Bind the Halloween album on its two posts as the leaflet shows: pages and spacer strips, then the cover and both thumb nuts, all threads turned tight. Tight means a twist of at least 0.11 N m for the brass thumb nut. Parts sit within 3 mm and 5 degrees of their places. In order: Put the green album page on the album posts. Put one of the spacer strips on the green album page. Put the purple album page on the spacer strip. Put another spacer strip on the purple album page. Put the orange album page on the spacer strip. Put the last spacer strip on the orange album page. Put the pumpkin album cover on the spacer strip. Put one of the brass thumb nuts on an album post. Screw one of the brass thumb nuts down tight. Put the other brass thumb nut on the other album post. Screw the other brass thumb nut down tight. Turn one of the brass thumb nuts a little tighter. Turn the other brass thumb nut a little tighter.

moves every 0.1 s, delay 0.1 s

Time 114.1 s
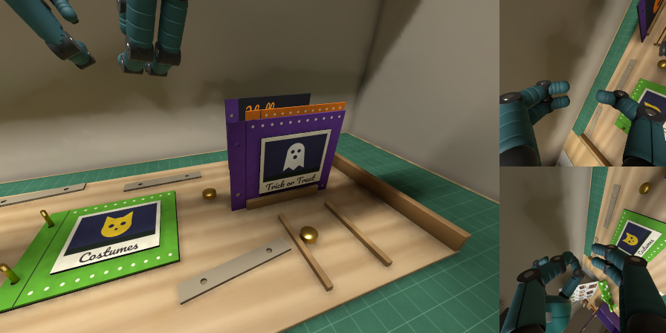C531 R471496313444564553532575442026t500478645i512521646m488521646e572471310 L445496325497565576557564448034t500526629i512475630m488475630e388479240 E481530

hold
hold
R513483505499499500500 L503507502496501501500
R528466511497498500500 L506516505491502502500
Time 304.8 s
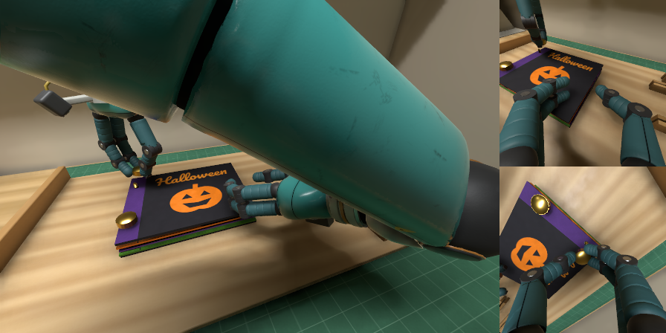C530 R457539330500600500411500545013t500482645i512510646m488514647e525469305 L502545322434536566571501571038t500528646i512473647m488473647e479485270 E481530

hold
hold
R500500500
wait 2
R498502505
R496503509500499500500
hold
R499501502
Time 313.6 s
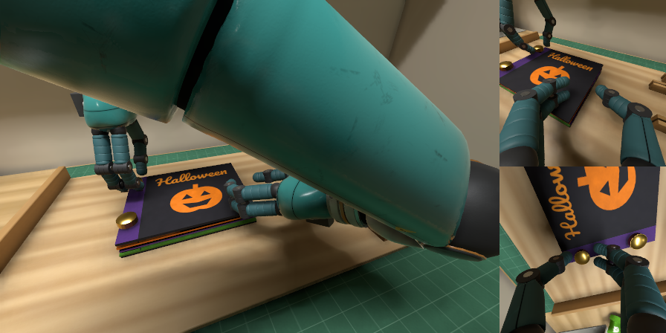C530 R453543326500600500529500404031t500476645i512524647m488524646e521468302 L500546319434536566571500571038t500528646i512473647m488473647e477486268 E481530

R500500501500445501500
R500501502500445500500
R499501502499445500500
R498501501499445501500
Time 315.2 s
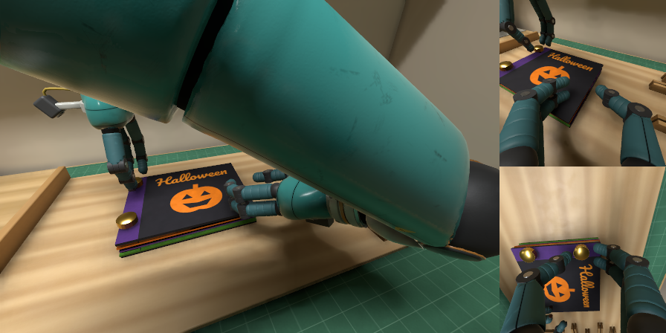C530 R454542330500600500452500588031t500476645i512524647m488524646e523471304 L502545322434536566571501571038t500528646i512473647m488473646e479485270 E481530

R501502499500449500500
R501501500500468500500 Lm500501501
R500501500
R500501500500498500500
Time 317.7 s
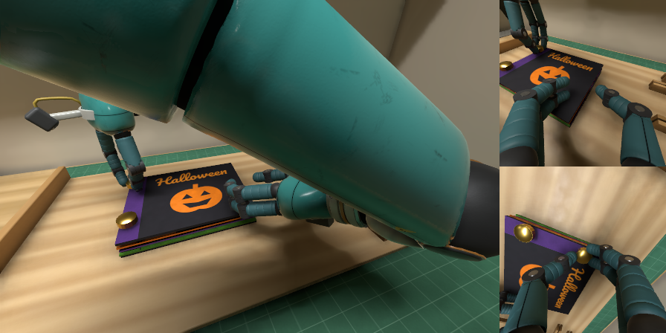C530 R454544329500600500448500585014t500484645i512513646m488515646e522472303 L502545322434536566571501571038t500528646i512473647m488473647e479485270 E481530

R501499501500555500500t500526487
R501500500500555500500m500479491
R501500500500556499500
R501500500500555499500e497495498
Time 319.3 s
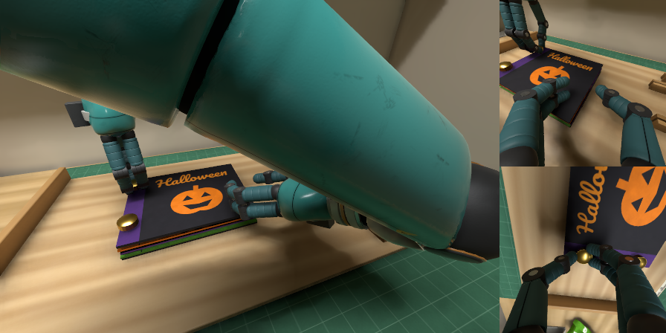C530 R452546326500600500534500406013t500484645i512513646m488515646e519470300 L500547319434536566571501571038t500528646i512473647m488473647e477486267 E481530

R500500500500555500500
R499500500500555500500
R499500500500556499500
R499500500500555499500
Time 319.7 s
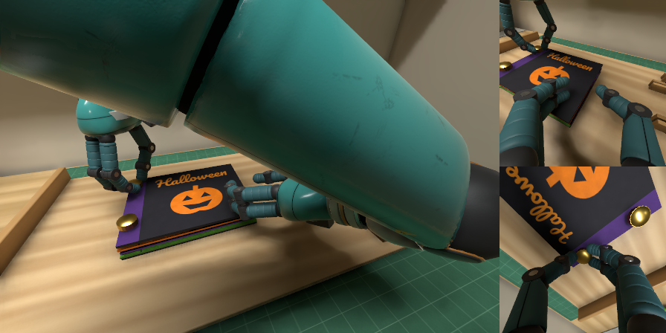C530 R452546326500600500452500412013t500484645i512513646m488515646e519469300 L500547319434536566571501571038t500528646i512473647m488473646e477486267 E481530

R499500500501555499500
R499500501501555499500
R499500501500555500500
R499500501500552500500 Lm500499501
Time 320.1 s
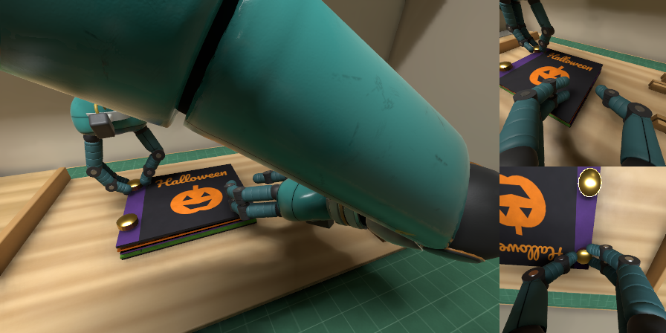C530 R452546326500600500403500476013t500484645i512513646m488515646e519468300 L500547319434536566571501571038t500528646i512473647m488473646e477486267 E481530

R499500502500532499500
hold
R499500502501502500500
hold
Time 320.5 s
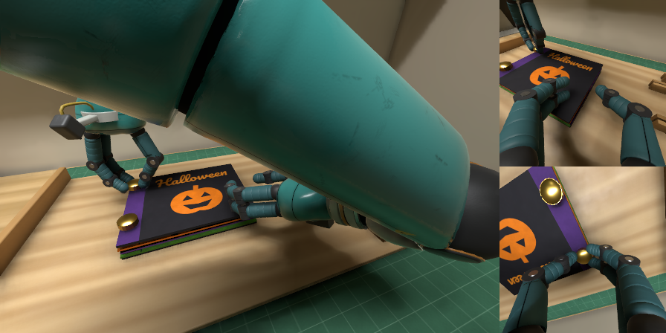C530 R452546326500600500400500505013t500484645i512513646m488515646e518468300 L500547319434536566571501571038t500528646i512473647m488473647e477486267 E481530

hold
Rt500520491i500485493m500484493
Rt500507497i500495498m500494498
Rt500499500i500501500m500501500
Rt500498500i500502500m500502500
Rt500498500i500503500m500503500
R500499502t500497500i500504500m500504500
R500497501t500494500i500509500m500506500
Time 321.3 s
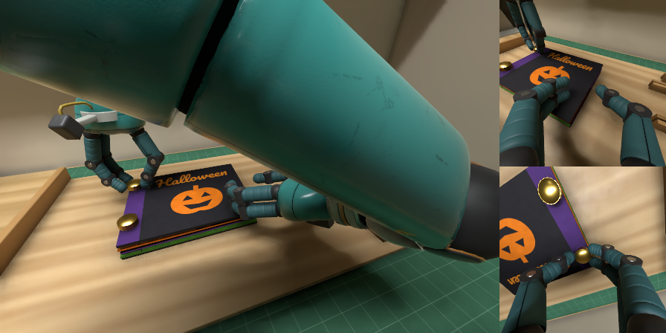C530 R452545326500600501400500505021t500479645i512517647m488518646e518467300 L500547319434536566571501571038t500528646i512473647m488473647e477486267 E481530

R500496501500496500500
R500497500499476500500t500498500i500505500
R500498500499456501500i500501500
R500500500500447501500
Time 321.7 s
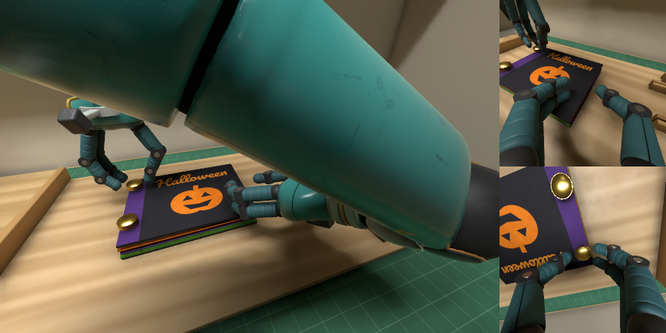C530 R452544326500600500404500471031t500475645i512524647m488523646e519467300 L500547319434536566571501571038t500528646i512473647m488473647e477486267 E481530

R500501501500445501500
R500501500499444500500
R500500500500444500500
R499500500500445501500
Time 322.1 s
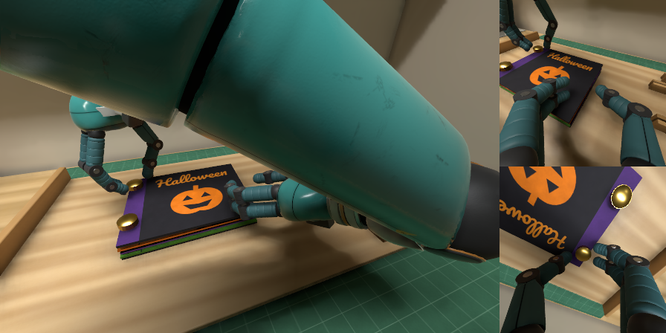C530 R452544326500600500458500409031t500475645i512524647m488523646e519468300 L500547319434536566571501571038t500528646i512473647m488473647e477486267 E481530

R500500501500445501500
R500500501500445501500
R500500501499445501500
R500501500499445500500
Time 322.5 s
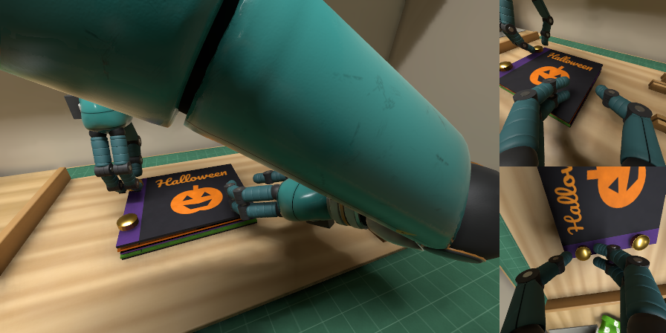C530 R452544326500600500539500408031t500475645i512524647m488523646e519470300 L500547319434536566571501571038t500528646i512473647m488473647e477486267 E481530

R500501500500445501500
R499500500500445501500
R500500501500445501500
R500501500500445501500
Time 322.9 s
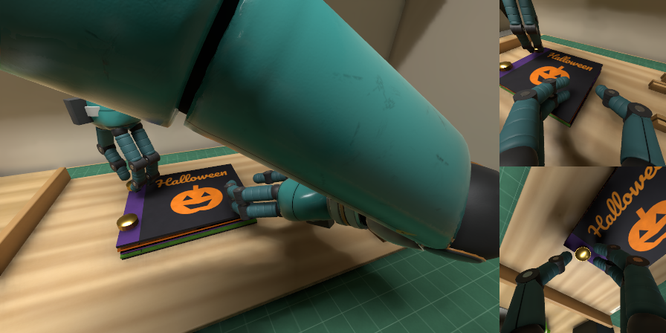C530 R452544326500600500595500467031t500475645i512524647m488523646e519471300 L500547319434536566571501571038t500528646i512473647m488473647e477486267 E481530

R500500501500445501500
R500500501500445501500
R500500500500445500500
R500500500500445500500
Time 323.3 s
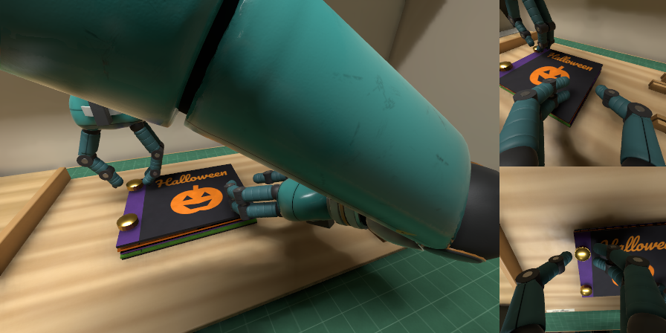C530 R452544326500600500588500548031t500475645i512524647m488523646e520471300 L500547319434536566571501571038t500528646i512473647m488473647e477486267 E481530

R499500500499444501500 Lm500498500
R500501501499445501500
R500501501500445501500
R500500500500444501500
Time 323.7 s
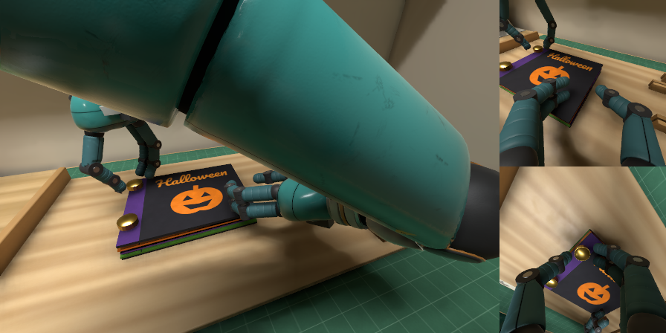C530 R452544326500600500523500597031t500475645i512524647m488523646e520472300 L500547319434536566571501571038t500528646i512473647m488473646e477486267 E481530

R500500500500445501500
R500502501500445501500 Lm500499501
R500503501500444500500
R500502500500444500500
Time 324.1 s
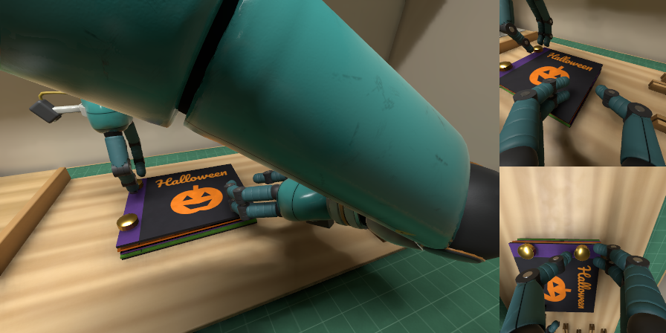C530 R452545326500600501442500582031t500475645i512524647m488523646e520473300 L500547319434536566571500571038t500528646i512473647m488473646e477486267 E481530

R500502500500449501500
R500502501499468501500
R500501501499490500500
hold
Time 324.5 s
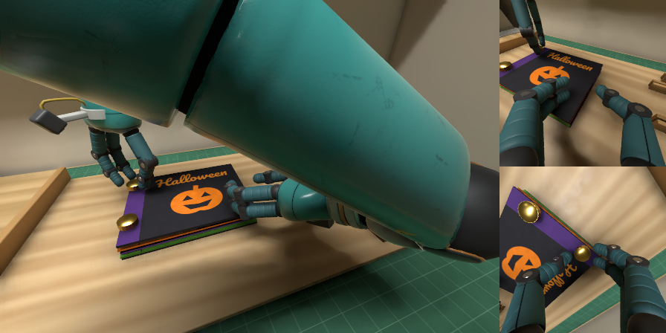C530 R452545326500600500411500545031t500475645i512524647m488523646e520473300 L500547319434536566571501571038t500528646i512473647m488473646e477486267 E481530

hold
R500501500t500504500i500496500m500496500
R500501499t500505500i500495500m500495500
Rt500505500i500495500
R500501500t500505500i500495500m500495500
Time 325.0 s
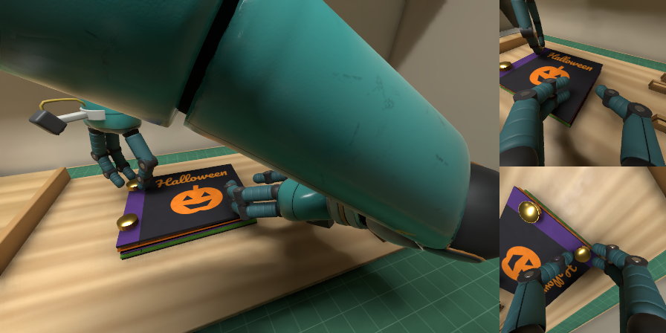C530 R452545326500600500411500545024t500479645i512520647m488520646e520473300 L500547319434536566571501571038t500528646i512473647m488473646e477486267 E481530

Rt500502500i500495500m500495500
Rt500499500i500495500m500495500
Ri500495500m500499500
R500501501500503500500t500506498i500497499m500497499
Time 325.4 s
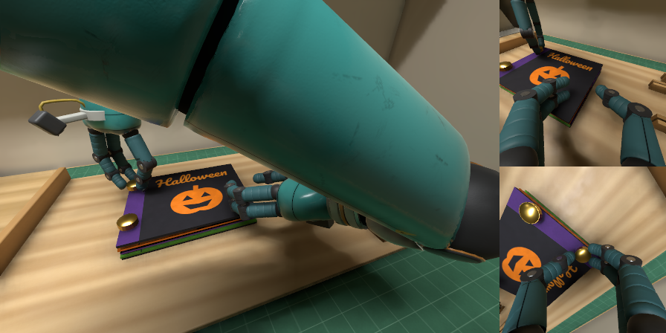C530 R452545326500600500411500545019t500479646i512515647m488516647e520473300 L500547319434536566571500571038t500528646i512473647m488473647e477486267 E481530

R500501500500523499500t500517494i500490496m500489496
R500501500500544499500t500525488i500484492m500482492
R500500501501553499500t500519492i500487494m500485494
R500500501501555499500t500520491i500486494m500484493
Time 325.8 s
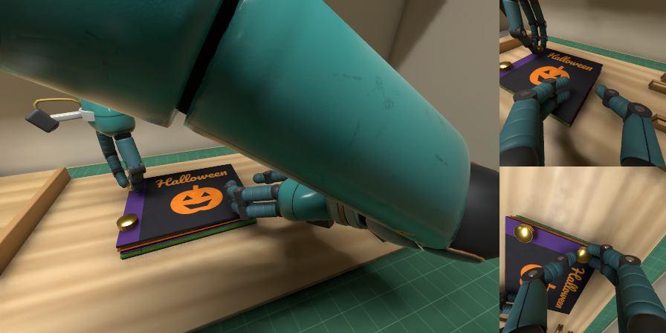C530 R452545326500600500447500585014t500484644i512514646m488515646e520473300 L500547319434536566571501571038t500528646i512473647m488473647e477486267 E481530

R500501501500555500500t500521490i500484493m500482492
R500501501500555500500t500524489i500482492m500480491
R501501501500556499500t500525488i500481491m500479490
R501502501500555499500m500478490
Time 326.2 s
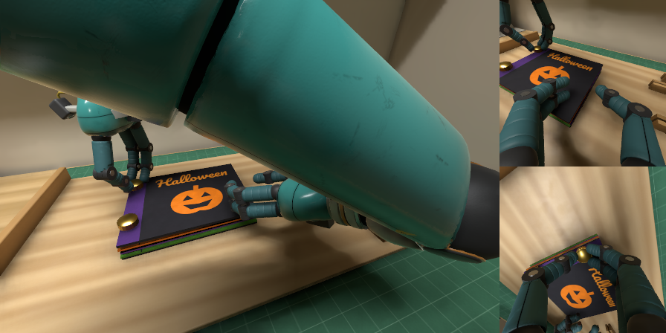C530 R451545326500600500529500596006t500489642i512511645m488513645e520473300 L500547319434537566571500571038t500528646i512473647m488473647e477486267 E481530

R501504500500554499500t500519490i500483492m500482492
R501504500500555498500
R501504500500555498500 Lm500498501
R501504500500555499500e500497502
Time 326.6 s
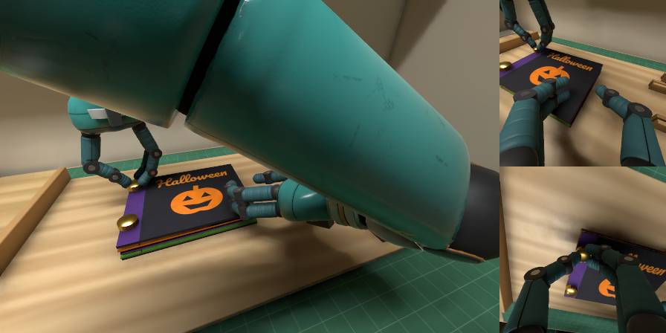C530 R451545326500600500590500544006t500489642i512511645m488513646e519472300 L500547319434536566571501571038t500528646i512473647m488473647e477486267 E481530

R501504500500555499500
R501504499500556499500
R501504499500556499500
R500504499500555499500
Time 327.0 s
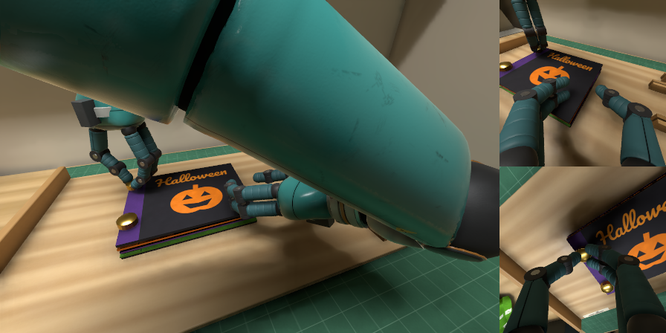C530 R452544326499600500592501462006t500489642i512511645m488513646e520470301 L500547319434536566571501571038t500528646i512473647m488473647e477486268 E481530

R500504499500555499500
R500504499499555499500
R500504499499555499500
R500504499500555499500
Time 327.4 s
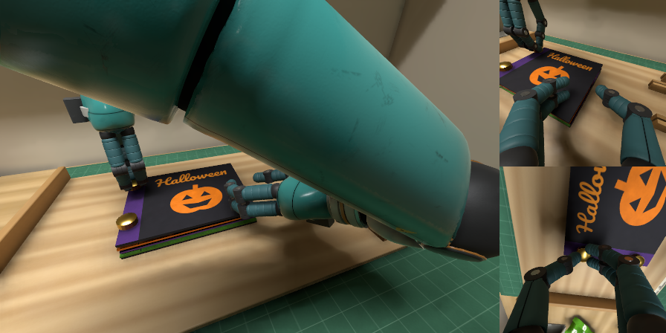C530 R452544326499600500534501406006t500489642i512512646m488513646e520469301 L500547320434536566571501571038t500528646i512473647m488473647e477486268 E481530

R499504499500555499500
R499504500499555499500
R499504500499555499500
R499504500500555499500
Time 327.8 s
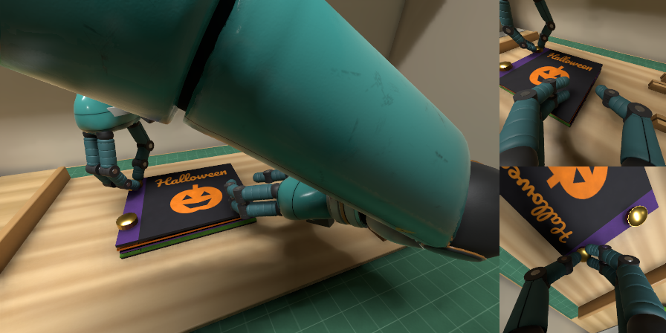C530 R452544326500600500453500412006t500489642i512512646m488513646e519468301 L500547320434536566571500571038t500528646i512473647m488473647e477486268 E481530

R499505500500555499500
R499505500500555499500
R499505501500555499500
R500505501500551500500
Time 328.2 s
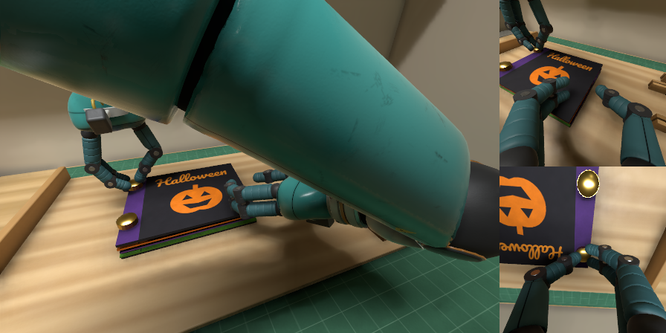C530 R452544326500600500403500476006t500489642i512511646m488513646e518467300 L500547320434536566571500571038t500528646i512473647m488473647e477486268 E481530

R500505501500533500500
hold
hold
hold
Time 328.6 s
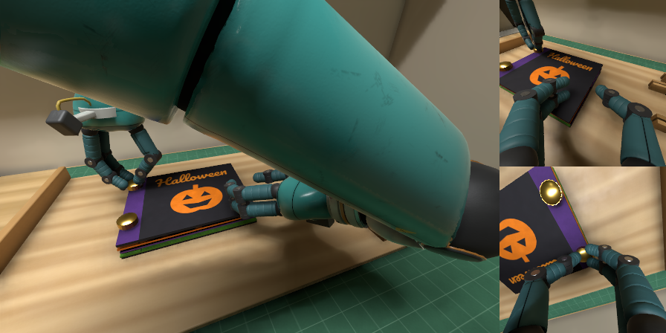C530 R452544326500600500400500505006t500489642i512511646m488513646e519467301 L500547320434536566571500571038t500528646i512473647m488473646e477486268 E481530

Rt500517492i500485493m500483493 Lm500498500
Rt500505498i500495497m500494497
Rt500491502i500508500m500506500
Rt500486503i500512501m500510501
R500504501t500484504i500513502m500511502
R501503501t500483504i500508501m500507501
R502502501t500484504i500503500
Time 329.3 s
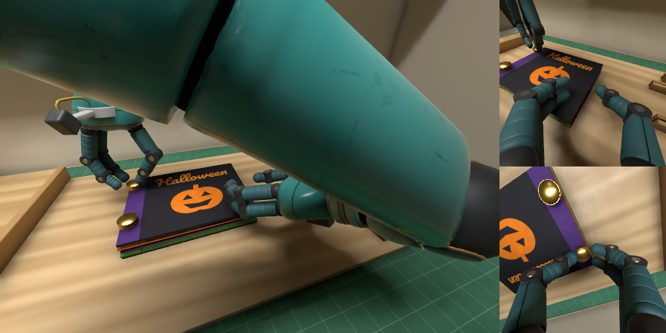C530 R452545326500600500400500505030t500476645i512523647m488523647e519467300 L500547320434536566571500571038t500528646i512473647m488473646e477486268 E481530

R500497501500496500500t500497501
R499496500500477500500t500503500 Lm500499501
R499498499500456501500
R500500500499446501500t500503499
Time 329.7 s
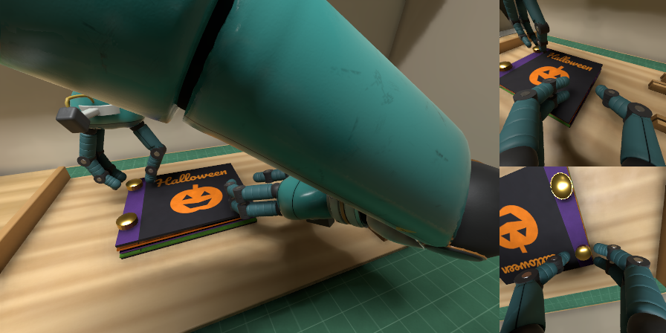C530 R452543326500600501404500471033t500474646i512524646m488524647e519467301 L500546319434537566571500571038t500528646i512473647m488473646e477486267 E481530

R500501500499445500500m500499500
R500501500500445500500
R500501500500446501500
R500501500499445501500
